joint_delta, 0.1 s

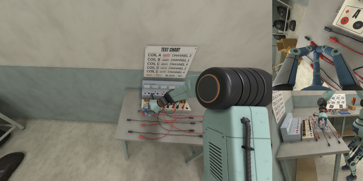R joints -2 30 106 58 46 54, 489 171 96, 8 61 -79, -10 -78 -62, 4, tips 0 -16 147, 7 0 142, -7 0 142. Torso joints 282. Base. Camera 56 215 691, 75 5 -66, 6 -100 0

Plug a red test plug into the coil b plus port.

R462471434270500716501t500501499i486497491m514497491 B500500500
